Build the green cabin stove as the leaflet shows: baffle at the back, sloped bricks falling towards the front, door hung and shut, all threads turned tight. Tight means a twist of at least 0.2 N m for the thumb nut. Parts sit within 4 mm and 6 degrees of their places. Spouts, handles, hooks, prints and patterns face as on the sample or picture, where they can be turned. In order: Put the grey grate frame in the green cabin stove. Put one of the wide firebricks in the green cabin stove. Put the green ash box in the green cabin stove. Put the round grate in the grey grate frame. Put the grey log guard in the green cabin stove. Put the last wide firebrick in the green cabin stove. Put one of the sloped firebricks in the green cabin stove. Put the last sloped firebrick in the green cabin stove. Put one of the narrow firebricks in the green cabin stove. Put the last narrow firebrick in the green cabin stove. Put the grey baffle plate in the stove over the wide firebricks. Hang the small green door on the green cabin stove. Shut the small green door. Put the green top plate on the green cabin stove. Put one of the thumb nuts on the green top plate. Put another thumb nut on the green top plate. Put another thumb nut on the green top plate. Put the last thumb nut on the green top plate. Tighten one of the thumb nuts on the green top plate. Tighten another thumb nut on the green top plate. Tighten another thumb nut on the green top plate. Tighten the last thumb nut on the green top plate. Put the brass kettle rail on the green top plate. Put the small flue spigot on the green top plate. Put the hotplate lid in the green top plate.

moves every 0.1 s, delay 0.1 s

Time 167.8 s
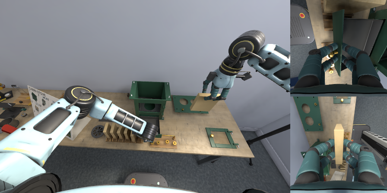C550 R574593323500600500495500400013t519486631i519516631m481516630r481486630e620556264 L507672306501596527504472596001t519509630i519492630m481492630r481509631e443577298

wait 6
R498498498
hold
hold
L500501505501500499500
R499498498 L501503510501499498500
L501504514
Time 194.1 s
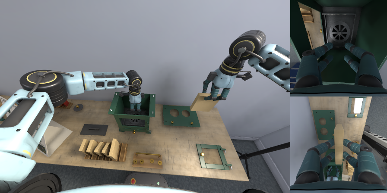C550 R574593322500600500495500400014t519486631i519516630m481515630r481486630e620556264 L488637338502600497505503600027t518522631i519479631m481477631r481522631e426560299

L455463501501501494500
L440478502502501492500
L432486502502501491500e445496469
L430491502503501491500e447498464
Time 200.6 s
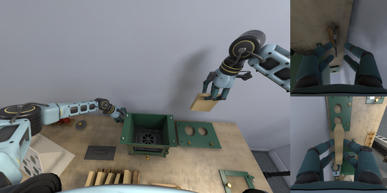C550 R574593322500600500495500400014t519486631i519516630m481515630r481486630e620556264 L462676339543589512505484599026t518521631i519479631m481479631r481521631e403581282

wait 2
L499511498
L499522497
L499527497
L499523498
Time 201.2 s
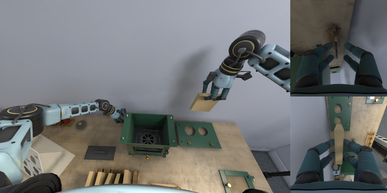C550 R574593322500600500495500400014t519486631i519516630m481515630r481486630e620556264 L462679339543589512505484599026t518521631i519479631m481479631r481521631e404583282

L499519498
L499516498
L499510498
hold
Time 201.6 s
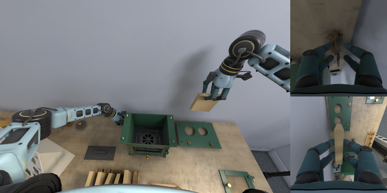C550 R574593322500600500495500400014t519486631i519516630m481515630r481486630e620556264 L462687338543589512505484599026t518521631i519479631m481479631r481521631e407588282

L500501499
hold
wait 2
Lt500495500i500506500m500505500r500495500
hold
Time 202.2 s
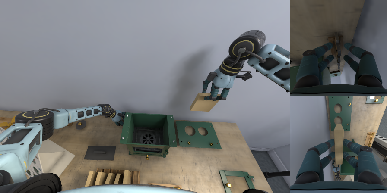C550 R574593322500600500495500400014t519486631i519516630m481515630r481486630e620556264 L462688339543589512505484599026t518521631i519479631m481479631r481521631e408589282

Lt500495500i500506500m500505500r500495500
Lt500495500i500506500m500505500r500495500
Lt500495500i500506500m500505500r500495500
Lt500495500i500506500m500505500r500495500
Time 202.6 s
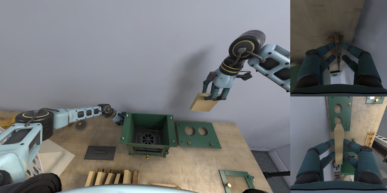C550 R574593322500600500495500400014t519486631i519516630m481515630r481486630e620556264 L462688339543589512505484599014t518515631i519485631m481484631r481516631e408589282

Lt500495500i500506500m500505500r500495500
Lt500495500i500500499m500505500r500495500
Lt500495500m500505500r500499500
Rt500516493i500474487m500475487r500526486 Lt500500499i500500499m500503500
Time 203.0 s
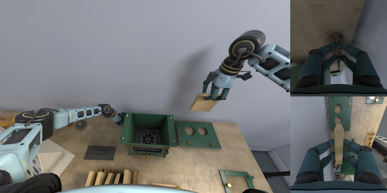C550 R574593322500600500495500400014t519486631i519516630m481515630r481486630e620556264 L462688339543589512505484599005t518510631i519489632m481489631r481512631e408589282

Lt500490495i500521491m500516492r500483492
Lt500479487i500535479m500531479r500467479
Lt500472481i500542468m500539468r500459468
Li500540470
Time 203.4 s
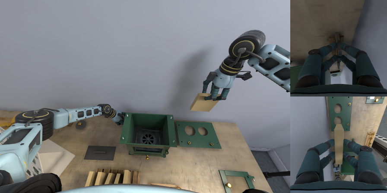C550 R574593322500600500495500400014t519486631i519516631m481515630r481486630e620556264 L462688338543589512505484599001t518508631i519491631m481492631r481510631e408589282

L500496499t500473482r500461469
L500491499
L500485499
L500478499
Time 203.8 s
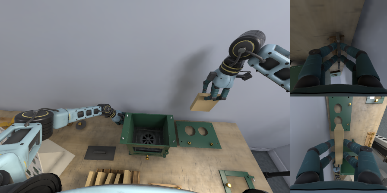C550 R574593322500600500495500400014t519486631i519516631m481515630r481486630e620556264 L462687338543590512505484599000t518507630i519491631m481493631r481509631e408588282

L497469496
L493460492
L486455484e470469490
L478455476
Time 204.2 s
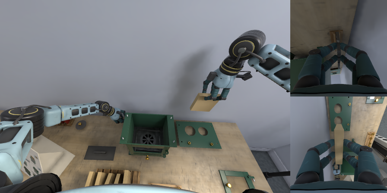C550 R574593322500600500495500400014t519486631i519516631m481515630r481486630e620556264 L461678338543590512505484599000t518507630i519491631m481493631r481509631e402582281

L469463466
L463474459
L460492457
L461510458
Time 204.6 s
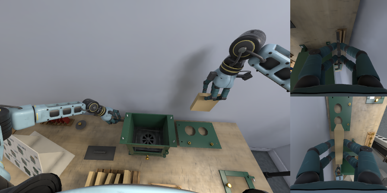C550 R574592322500600500495500400014t519486631i519516631m481515630r481486630e620556264 L452665328542590513505484599000t518507630i519491631m481493631r481509631e389571271

L464527462
L469538467
L476541474
L484538482
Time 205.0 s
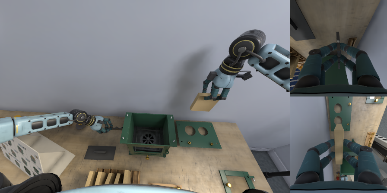C550 R574592323500600500495500400014t519486631i519516631m481515630r481486630e620556264 L440672315543589512505484599000t518507630i519491631m481493631r481509631e384571262

L491527489
L496515495
hold
L500500499
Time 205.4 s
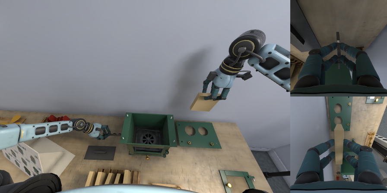C550 R574592323500600500495500400014t519486631i519516631m481515630r481486630e620556264 L436683310543589512505484599000t518507630i519491631m481493631r481509631e385575261

hold
hold
hold
hold
Lt500474483i500539470m500538467
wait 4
R502499498
hold
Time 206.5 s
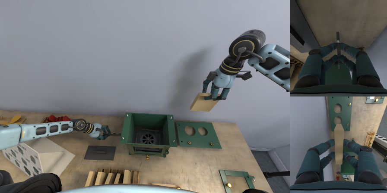C550 R574592323500600500495500400014t519486631i519516631m481515630r481486630e620556264 L435683310543590512505484599000t518507630i519491631m481493631r481509631e385576262

hold
hold
hold
L500504499497500500500
R500499499 L500509499494500500500
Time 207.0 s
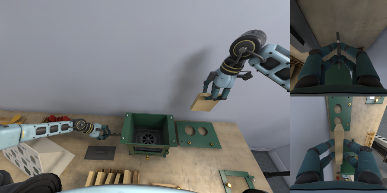C550 R575592322500600500495500400014t519486631i519516631m481515630r481486630e621556264 L435683310543590512505484599000t518507630i519491631m481493631r481509631e385576262

L500511499492501499500
Ri500473486m500474486 L500511499493501499500
L500508499
L500506498
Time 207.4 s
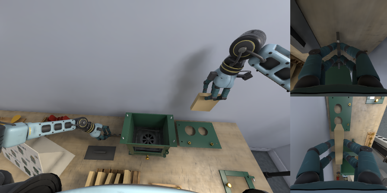C550 R575592323500600500495500400014t519486631i519516631m481515630r481486630e621556264 L435687310543590506505491599000t518507630i519491631m481493631r481509631e388579264

L500504498
L500503498
L500502499
hold
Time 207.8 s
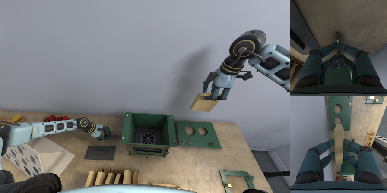C550 R575592323500600500495500400014t519486631i519516630m481515630r481486630e621556264 L435690310543590503506493600000t518507630i519491631m481493631r481509631e389580265

hold
hold
L500500499500500500500t500486493i500522488m500523486r500478487
Lt500501500i500501500m500499500r500499500
Lt500502500i500498500m500498500r500502500
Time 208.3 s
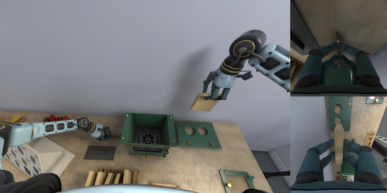C550 R575593323500600500495500400014t519486631i519516630m481515630r481486630e620556264 L435690310543590504506493600000t518507630i519491631m481493631r481509631e389581265

Lt500504500i500496500m500496500r500504500
Lt500510500i500490500m500489500r500510500
Lt500517500i500484499m500483499r500516499
Lt500513501i500488500m500487500r500512500
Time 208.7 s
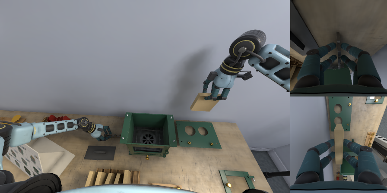C550 R575593323500600500495500400014t519486631i519516630m481515630r481486630e620556264 L435690310543590503506494600015t518515630i519484631m481485631r481516631e389581265

Lt500507501i500493500m500493500r500507500
hold
hold
L500496499
L500490499
